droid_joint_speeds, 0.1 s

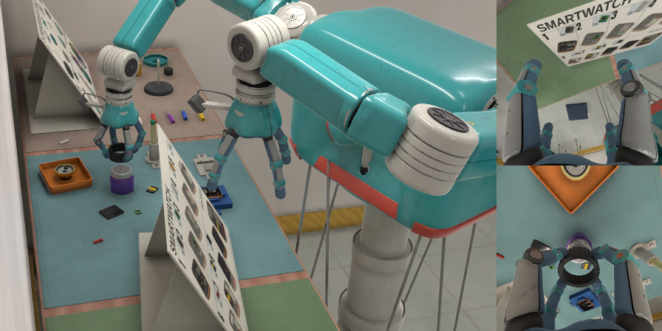R joints 56 101 -84 111 93 -57 -150, 330 -518 102, 0 1 -100, -99 14 0, 49, tips 0 -32 122, 31 0 122, 0 31 122, -31 0 122. L joints 100 34 -63 91 -75 102 -10, 416 48 364, 0 0 -100, 0 -100 0, 126, tips 0 73 123, 73 0 123, 0 -73 123, -73 0 123. Torso joints 528. Base. Camera 1090 857 991, -55 -66 -51, -79 61 5

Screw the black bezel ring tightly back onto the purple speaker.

[-0.13, -0.12, -0.06, -0.06, -0.13, 0.16, 0.07, 0.73, 0.000, 0.000, 0.000, 0.000, 0.000, 0.000, 0.000, 0.000, 0.000, 0.000, 0.000, 0.000, 0.00, 0.01, 0.00, 0.01, 0.00, 0.00, 0.00, 0.00, 0.000, 0.000, 0.000, 0.000, 0.000, 0.000, 0.000, 0.000, 0.000, 0.000, 0.000, 0.000, 0.000, 0.000, 0.000, 0.00]
